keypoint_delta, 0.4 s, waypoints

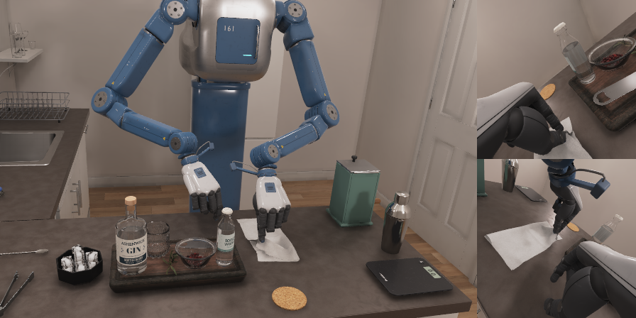R -55 745 1393, 11 99 6, 55 -1 -84, 18, tips 21 38 177, 30 94 178, 1 61 105, -16 57 94, -31 56 85. L 130 735 1237, 1 100 -8, -17 8 98, 0, tips 21 -55 177, 23 -74 179, 9 -64 89, -14 -61 79, -31 -59 72. Camera 797, 2 35 94, 100 -7 0

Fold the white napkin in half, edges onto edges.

R501500499498499503499500503t500500499i497501500m500501501r501500500l501500500 L493510536513491432512480434t501488497i502511497m500500500r499500500l501500501
